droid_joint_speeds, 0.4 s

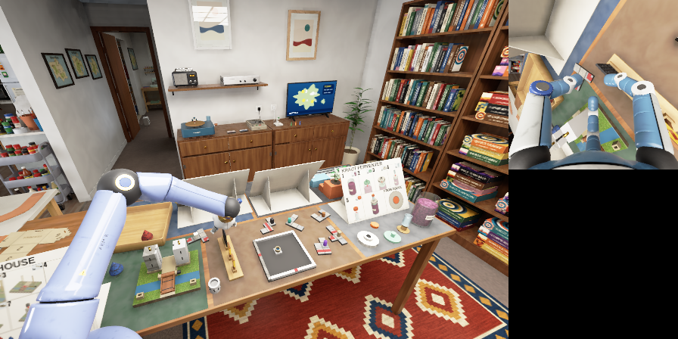R joints 17 55 -49 96 93 64 64, 525 -345 152, 61 8 -78, -78 -10 -62, 38, tips 0 -27 147, 23 14 146, -23 13 147. Torso joints 580. Base. Camera -205 -280 801, 84 -26 -47, -30 -95 -2

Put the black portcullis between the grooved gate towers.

[0.01, 0.01, 0.03, 0.04, 0.11, -0.07, 0.02, 0.73, 0.000, 0.000, 0.000, 0.000, 0.000, 0.000, 0.000, 0.000, 0.000, -0.001, 0.000, 0.000, 0.000]
